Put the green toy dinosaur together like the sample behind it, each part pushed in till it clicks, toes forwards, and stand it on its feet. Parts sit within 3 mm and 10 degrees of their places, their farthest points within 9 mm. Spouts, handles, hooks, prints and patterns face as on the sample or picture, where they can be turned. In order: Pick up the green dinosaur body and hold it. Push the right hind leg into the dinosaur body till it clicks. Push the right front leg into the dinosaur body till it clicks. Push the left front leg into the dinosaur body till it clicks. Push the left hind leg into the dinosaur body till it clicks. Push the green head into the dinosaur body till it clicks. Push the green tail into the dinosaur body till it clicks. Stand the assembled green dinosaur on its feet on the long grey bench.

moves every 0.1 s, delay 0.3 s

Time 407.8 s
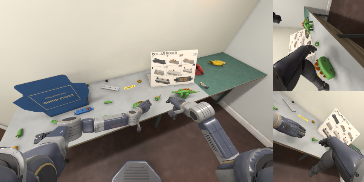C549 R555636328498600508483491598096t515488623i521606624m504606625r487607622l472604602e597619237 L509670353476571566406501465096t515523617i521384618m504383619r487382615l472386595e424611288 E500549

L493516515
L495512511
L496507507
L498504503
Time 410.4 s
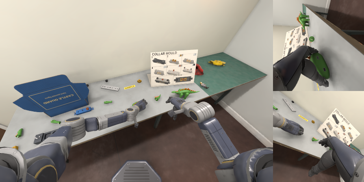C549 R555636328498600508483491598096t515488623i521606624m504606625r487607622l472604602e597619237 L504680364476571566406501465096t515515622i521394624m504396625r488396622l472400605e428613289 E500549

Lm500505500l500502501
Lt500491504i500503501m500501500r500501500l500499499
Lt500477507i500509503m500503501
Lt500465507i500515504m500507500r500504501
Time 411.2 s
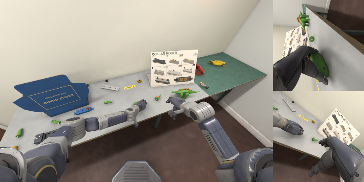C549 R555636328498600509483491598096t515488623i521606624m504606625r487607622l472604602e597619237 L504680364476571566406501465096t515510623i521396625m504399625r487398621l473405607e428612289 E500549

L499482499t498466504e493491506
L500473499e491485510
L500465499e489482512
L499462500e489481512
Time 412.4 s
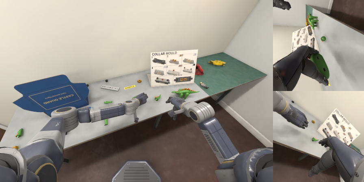C549 R555636328498600508483491598096t515488623i521606624m504606625r487607622l472604602e597619237 L504659363476571566406501465096t514512623i522398625m503403626r487401622l472404607e421602295 E500549

Ri501500500m501500500r500482501l500495503
Ri502500500r501452490l503467506
Rm502500500r502437461l507440489
Ri502500500r502454449l507441461
Rr502480458l502468454 Lt500464505
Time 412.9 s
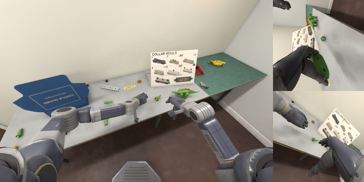C549 R555636328498600508483491598096t515488623i521606624m504606625r487603622l472604603e597619237 L504659364476571566406501465096t514513623i522398625m504403626r487401622l472403606e421602295 E500549

Rr501497482l501493468
Rl501501490
Rr500500495l501500495
B501503506
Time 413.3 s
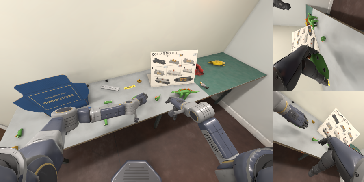C549 R555636328498600508483491598096t515488623i524605624m506606625r490540575l478537573e597619237 L504659364476571566406501465096t514513623i522398625m504403626r487401622l472403606e421602295 E500549

Rr500500498l500500498 Lt501465505i497514503m501510500 B502508518
Rr500500499 B502513532
B503518544
B504523554
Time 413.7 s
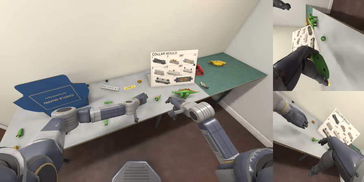C549 R555636328498600509483491598096t515488623i524605624m506606625r490540567l479539560e596619237 L504659364476571566406501465096t514513623i522398625m504403626r487401622l472403606e420602296 E500549

B505527562
B504530568
B504531572
B505531573
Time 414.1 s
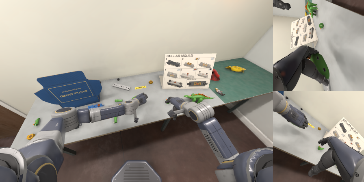C549 R554636328498600508483491598096t515488623i524605624m506606625r490540566l479539560e596619237 L504659364476571566406501465096t515513623i521399626m504403626r487402622l472403606e420602295 E500549

B505529570
B504527565
B503525558
L501498498501500500500 B503521549
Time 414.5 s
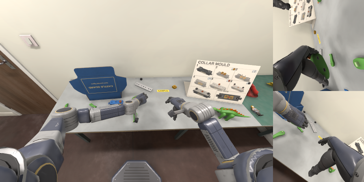C549 R555636328498600508483491598096t515488623i524605624m506606625r490540566l479539560e597619237 L504659363476571566406501465096t515513623i521399626m504403626r487402622l472403606e421602295 E500549

B503516537
B502510524
B501504511
hold
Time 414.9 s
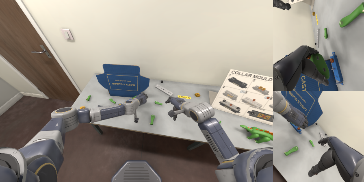C549 R555636328499600508483492598096t515488623i524605624m506606625r490540566l479539560e598619236 L505659363476571566406501465096t515513623i521399626m504403626r487402622l472403606e421602295 E500549

Lt499466505i497513503m501511500r502505501
hold
hold
hold
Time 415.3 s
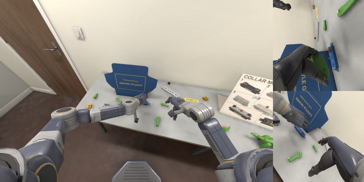C549 R555636328499600508483491598096t515488623i524605624m506606625r490540566l479539560e598619237 L505659363477571567406502465096t515513623i521399626m504403626r487402622l472403606e421602295 E500549

R497503499500497500500t500506501i500490501m500493500
R497507500500493500500t500512501i500485501m500488500
R496512500500488499500i500486500m500488500
R494516501499485499500t500513500i500489500m500488500
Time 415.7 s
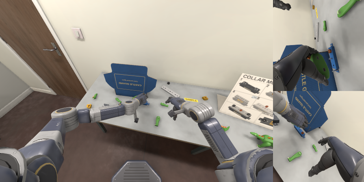C549 R555636328499600508483491598096t515488623i524605624m506606625r490540566l479539560e597619237 L505659364476571566406501465096t515512623i520399626m504403626r488401622l472403606e421602295 E500549

R492518501499483499500t500513500i500488500m500488500
R491519501499482499500t500514500i500487500m500488500
R492519501499482499500t500513500i500495500m500488500 Lt499468505i499512503r501504500
R492519501500482499500t500504500i500495500m500495500
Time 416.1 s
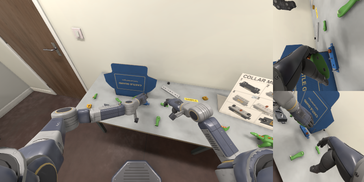C549 R553641329498600507467493594076t515500624i524589625m506593625r490540566l479539560e600617237 L504659364476571567406501465096t515512623i520399626m504403626r488401622l472403606e421602295 E500549

R491519501500482499500t500503500i500498500m500495500
R491519501499482499500t500499500i500499500m500499500
R492519501499481499500t500508499i500496499m500495499r500501499l500501499 Li498513503r501505501
R492519501500481499500t500502500i500499500m500498500r500501500l500501500
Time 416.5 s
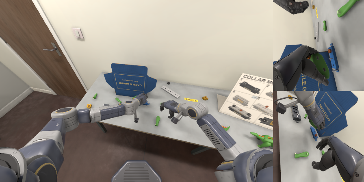C549 R549650330498600505442495581049t515515624i524579625m506579625r490540566l479539560e604613240 L505659364476571567406501465096t515512623i521398626m504403626r488401622l472403606e421602295 E500549

R492519501500482499500t500508499i500495499m500496499r500500499l500500499
R491518501499482499500t500498500i500501500m500501500r500500501l500500501
R491518501499483499500
R492517501500484499500i500503501
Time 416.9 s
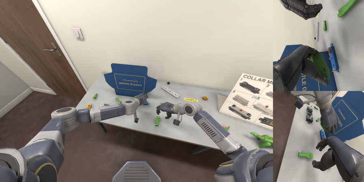C549 R546659330499600503421497561041t515519624i524575625m506576625r490540566l478539559e607610248 L505659363476571567406501465096t515512623i521399626m504403626r488401622l472403606e421602295 E500549

R494513501500487499500
R496508500500491499500
R498504499500495500500r500500499
hold
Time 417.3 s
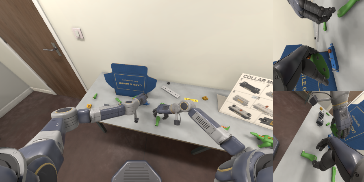C549 R542667331499600502408499538043t515518624i524576625m506576625r490540567l478539560e606609256 L505659363476571567406501465096t515512623i521399626m504403626r488401622l472403606e421602295 E500549

hold
hold
R500504499e500499503
R500511499500501499500 Lt499469505
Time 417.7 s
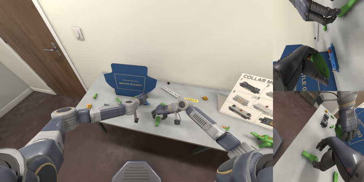C549 R541670331500600502404499530044t515517624i524576626m506576625r490540566l478539560e605609259 L505659363476571567406501465096t515512623i521399626m504403626r488401622l472403606e421602295 E500549

R501517500
R501520500
R500519499
R500515499
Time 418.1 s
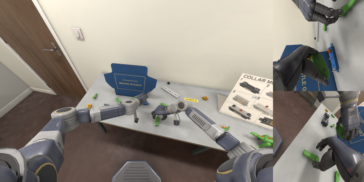C549 R542673332500600501405500530044t515517624i524576626m506576625r490540566l478539560e604609259 L505659363476571567406501465096t515512623i521399626m504403626r488401622l472403606e421602295 E500549

R500510499
R500506499
hold
R499500499
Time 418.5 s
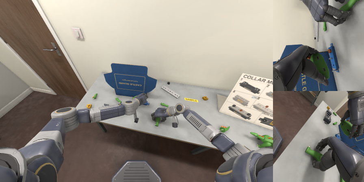C549 R542681332500600501405500531044t515517624i524576626m506576625r490540566l478539560e602612259 L505659363476571567406501465096t515512623i521399626m504403626r488401622l472403606e421602295 E500549

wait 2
Rt500504501i500495500m500497501
Ri500494500m500496501
Rt500505500m500495500
Rt500505500i500494500m500494500
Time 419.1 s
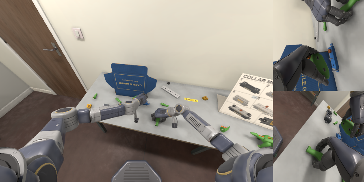C549 R542682332500600501405500531044t515517624i524576626m506576625r490540566l478539560e601613259 L505659363476571567406501465096t515512623i521399626m504403626r488401622l472403606e421602295 E500549

Rt500505500i500494500m500494500
Ri500494500m500495500
Rt500504500i500494500m500494500
Rt500505500i500494500m500494500
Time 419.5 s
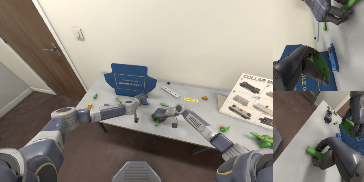C549 R542682332500600501405500531032t515523624i524569626m506570625r490540566l478539560e601613259 L505659363476571567406501465096t515512623i521399626m504403626r488401622l472403606e421602295 E500549

Rt500501500i500494500m500494500
Rt500505499i499498499m500499499l501500499
Rt500510497i499497498m500498498r500500498l501500498
Rt501515496i499496498m500497497r500500497l501500497
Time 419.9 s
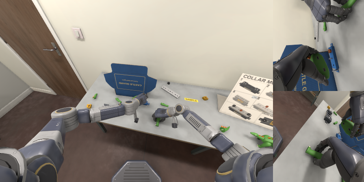C549 R542682332500600501405500531023t515525625i524563626m506565626r490540566l478539560e601613259 L505659363476571567406501465096t515512623i521399626m504403626r488401622l472403606e421602295 E500549

Rm500495498r500500497
Ri499493498m500494498r500500497l501500497
Rm500493498r500500497
R499496499l500500498
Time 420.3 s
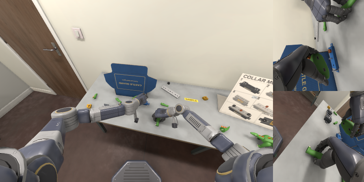C549 R542682332500600501405500531022t515527624i524563626m506565625r490540564l479539558e601613259 L505659363476571567406501465096t515512623i521399626m504403626r488401622l472403606e421602295 E500549

R499492499r500500497l500500498
R500484499
R500477499r500501497l500501498e509490503
R500477499
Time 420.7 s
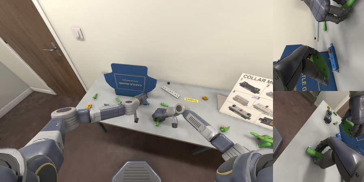C549 R542682332500600501405500531021t515527624i524563625m506565625r490540561l479539555e601613259 L505659363476571567406501465096t515512623i521399626m504403626r488401622l472403606e421602295 E500549

R499481499
R499489499t502512497r499501498l500501498
hold
R500499499
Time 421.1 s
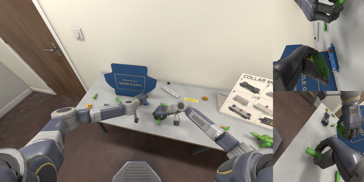C549 R542673332500600502405500531021t515527624i524563625m506565625r490541558l479540553e604610259 L505659363476571567406501465096t515512623i521399626m504403626r488401622l472403606e421602295 E500549

Rr500502499l500501499
L499498498
R497498499500498500500 L494494495499498498500
R495497498500495500500 L486489491497494496500t499470505i498512503m502512501r500505501
R493495498500491500500 L477483486496491494500
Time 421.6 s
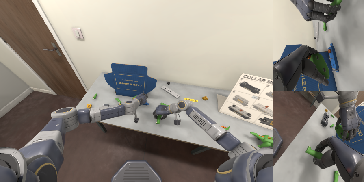C549 R542671332500600501405500531021t516527624i524563625m506564625r490542556l478541551e605609259 L505659363476571566406501465096t515512623i521399626m504403626r488401622l472403606e421602295 E500549

R491493498500487500500 L470478483495488492500
R489492498500485500500 L466475481493486490500
R488493497500484500500 L465473480493486490500e472498479
R488495498500484500500 L465473479493486490500e473496478
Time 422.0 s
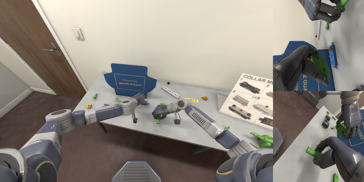C549 R540670331500600501403500523021t516527624i524563625m506564625r490543556l478542551e604608262 L499655360475575562410505458096t515513623i521398626m504403627r487401623l472403606e415603291 E500549

R488498498500484500500 L465474479493486490500e475497476
R489499497500485500500 L464474480493486491500
R489500497500485500500 L464474480492485491500
R489502497500484500500 L464474479492485490500
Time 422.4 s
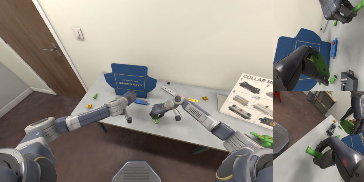C549 R536668331500600501400500499021t516527624i524563625m506564625r490543556l478542551e603606270 L484644351476584548422513439096t515513623i521399626m504403627r487402623l472403606e403603281 E500549

R489503498500484500500e488493522 L465474479493486490500
R489504498500484500500 L464474479493486491500
R489506497500484499500 L464474480493486490500e484491473
R489508497500485500500 L464474480493486490500e484490473
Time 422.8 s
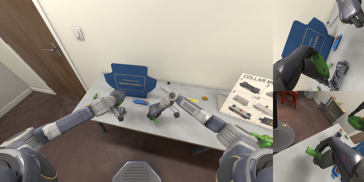C549 R531668330500600501403500475021t516527624i524563625m506564625r490543556l478542551e599604278 L469633341481592534440516422096t515513623i521399626m504403627r487402623l472403606e393602268 E500549

R489509498500485500500 L464474479492486491500e487490474
R490510498500485500500 L465474479492486491500e490491474
R491511498500486500500 L468476481493487491500e492492476
R494508498500490500500 L475482485495489493500e494493481
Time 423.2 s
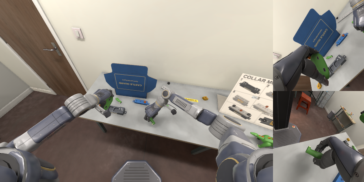C549 R526671329500600501412500452021t516527624i524563625m506564625r490543556l478542551e593602286 L453622332490597521460515410096t515513623i521399626m504403627r487402623l472403606e386599255 E500549

R496505498501493500500 L483487490497493495500e496494488
L492493494498497498500
R500500499
R501499499500500500500
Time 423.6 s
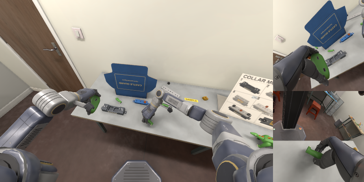C549 R522675329500600500424500436021t516527624i524563625m506564625r490543556l478542551e585602292 L440613324500599510480510403096t515513623i521399626m504403627r487402623l472403606e383596243 E500549

hold
hold
L500499499
R500502499
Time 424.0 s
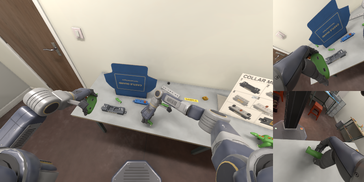C549 R521676329500600501426500433021t516527624i524563625m506564625r490543556l478542551e584602293 L438611323501600508483508402096t515513623i521399626m504403627r487402623l472403606e382595242 E500549

R500507500
R500511500499499499500
R500512499 L501499499
R500510498
R501506499
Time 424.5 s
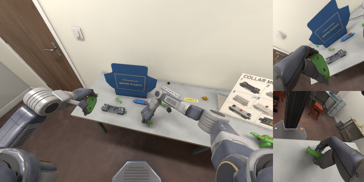C549 R521677329500600501426500433021t516527624i524563625m506564625r490543556l478542551e584602293 L438611323501600508483508402096t515513623i521399626m504403627r487402623l472403606e382595242 E500549

R501503499
hold
hold
hold
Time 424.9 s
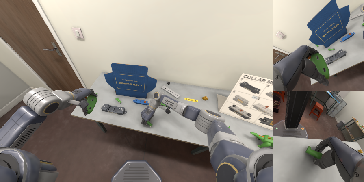C549 R521682329501600500426500432021t516527624i524563625m506564625r490543556l478542551e581604293 L438611323501600508483508402096t515513623i521399626m504403627r487402623l472403606e382595242 E500549

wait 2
R501499500
hold
R501499499
hold
Lm501512500r502505501
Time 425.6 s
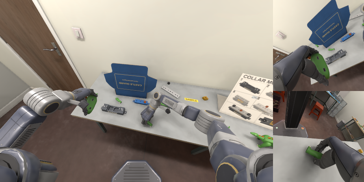C549 R521682329501600500426501432021t516527624i524563625m506564625r490543556l478542551e581604293 L438611323501600508483508402096t515513623i521399626m504403627r487402623l472403606e382595242 E500549

Rt500509498i500495499m499495498
Rt500503500i500498500m500498500
Rt500499500i500501500m500501500 Lr501504500
Rt500498500i499502500m500502500
Rt500497500i500504500m500504500
Rt500496500i500505500m500505500
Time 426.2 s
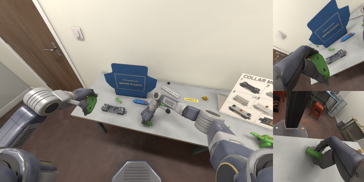C549 R521682329501600500426501432022t515526624i524563626m506565625r490543556l478542551e581604293 L438611323501600508483508402096t515513623i521399626m504403627r488401623l472403606e382595242 E500549

Rt500492500i500511500m500509500r500498504l500498503
Rt500494500l500499503
Rr500498507l501498506
Rt500499500r500499505l501499503
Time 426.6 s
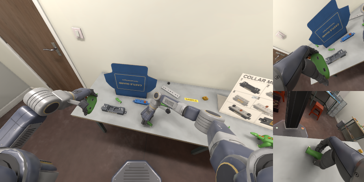C549 R521682329501600500426500432029t515523625i524566626m506568626r490543556l478542551e581604293 L438611323501600508483508402096t515513623i521399626m504403627r488401623l472403606e382595242 E500549

hold
Rr500500502l500500502
Rr500500502
R500496499r500500502
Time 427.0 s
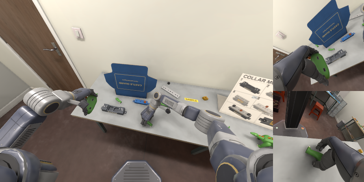C549 R521682329501600500426501432043t515518625i524576626m506576626r490541562l478540556e581604293 L438611323501600508483508402096t515513623i521399626m504403627r488401623l472403606e382595242 E500549

R500492499r500500502l500500502
R500485499
R500478498e508491503
R500472498l501499501
R500470499
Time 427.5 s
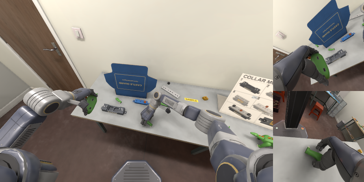C549 R521681329501600500426501432043t515517625i524576626m506576626r490540565l478540558e581604293 L438611323501600508483508402096t515513623i521399626m504403627r488401623l472403606e382595242 E500549

R500475499500500500500
R500483499
R500492499
R501497499
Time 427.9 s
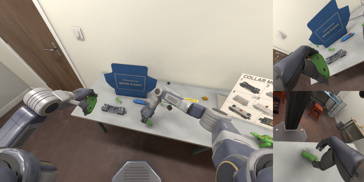C549 R521669329501600500426501432043t515517625i524576626m506576626r490540566l479539560e586600294 L438611323501600508483508402096t515513623i521399626m504403627r488401623l472403606e382595242 E500549

hold
hold
R507498499501503500500 L505503500499501498500
R514495498501506500500 L511508502498502497500
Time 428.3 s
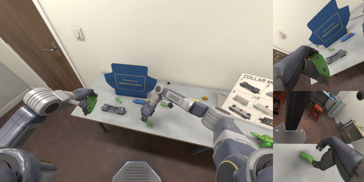C549 R521665329501600500426501432043t515517625i524576626m506576626r490540566l479539560e587598294 L438611323501600508483508402096t515513623i521399626m504403627r488401623l472403606e382595242 E500549

R524491498500510500500e522498485 L518513505497504495500
R532488498500514501500e528497479 L524518507495506493500
R536487498500516501500e530498473 L528523508494507491500
R537486497500517501500e528499470 L530524508494508490500
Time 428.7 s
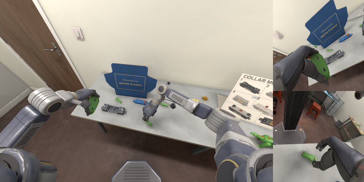C549 R525663329501600501422501437043t515517625i524576626m506576626r490540566l479539560e590599292 L441614324505600506480507402096t515513623i521399626m504403627r488401623l472403606e383596243 E500549

R537486497501517500500e525499469 L530525508494508490500
R537486497501517500500e522499469 L530525509494508490500
R537486497500517501500e519498470 L530525509494508490500
R537486498500517501500e517497471 L530525509494508491500
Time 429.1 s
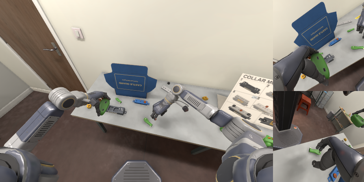C549 R541658328500600501409500459043t515517625i524576626m506576626r490540566l479539560e603598280 L454624327519598495470501405096t515513623i521399626m504403627r488401623l472403606e386601249 E500549

R537487498500517500500e514497471 L530526509494508491500
R537487498500517500500e512497472 L530526509494508490500
R537486498501517501500e510496473 L530525509494508490500r500505501
R537486497501517501500 L530525509494508490500
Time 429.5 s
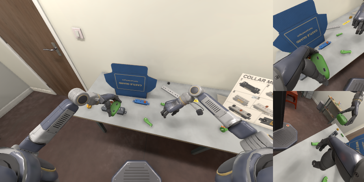C549 R557651327499600502401500484043t515517625i524576626m506576626r490540566l479539560e612597266 L468636331531593482458497409096t515513623i521399626m504403627r488401623l472403606e392606257 E500549

R537486497500517500500 L529526510494508490500
R537486498500517500500 L530526510494507490500
R536486498500517501500e506495479 L530526510494507490500
R536486497500517501500e505494480 L529526509494508491500
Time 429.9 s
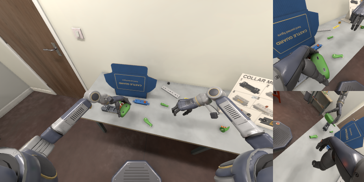C549 R574646327499600503401498511043t515517625i524576626m506576626r490540566l479539560e617596253 L482648335542585468446495416096t515513623i521399626m504403627r487401623l472403606e400611265 E500549

R535486497501517500500e504494482 L527524508495507491500
R532487498501515500500 L525521507495506492500
R524490498500512500500 L518516505496505494500
R516493498500508500500 L511510504498503496500
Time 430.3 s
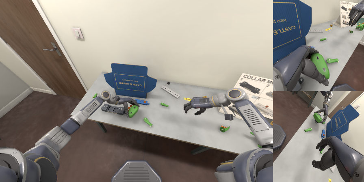C549 R590640326499600504407497537043t515517625i524576626m506576626r490540566l479539560e619594243 L495659340549574454435496424096t515513623i521399626m504403627r487401623l472403606e411614276 E500549

R507496498 L504505502
R501498499 L500501500
hold
hold
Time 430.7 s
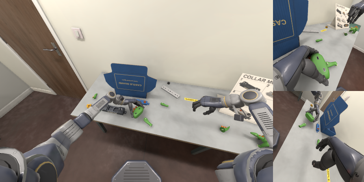C549 R600636326499600504414497551043t515517625i524576626m506576626r490540566l479539560e619592237 L503665342551567447430497429096t515513623i521399626m504403627r487401623l472403606e422614284 E500549

hold
hold
R498499498
R497499498
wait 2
